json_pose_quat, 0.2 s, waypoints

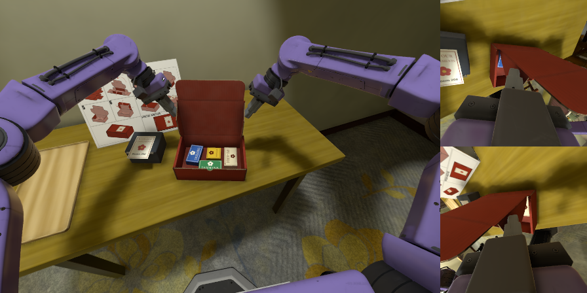R 585 -184 204, 9 45 -89, -16 -87 -46, 0. L 632 67 205, -7 -46 -88, -15 -87 47, 0. Base. Camera 128 -12 570, 66 -11 -75, -16 -99 0
{"right": {"position": [0.585, -0.184, 0.204], "rotation": [0.238, -0.967, 0.091, -0.026], "gripper": 0.000}, "left": {"position": [0.632, 0.067, 0.205], "rotation": [0.239, 0.967, -0.081, -0.018], "gripper": 0.000}, "base": [0.000, 0.000, 0.000]}

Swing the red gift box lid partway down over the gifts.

{"right": {"position": [0.558, -0.175, 0.196], "rotation": [0.241, -0.966, 0.090, -0.024]}, "left": {"position": [0.603, 0.068, 0.197], "rotation": [0.243, 0.966, -0.084, -0.021]}}
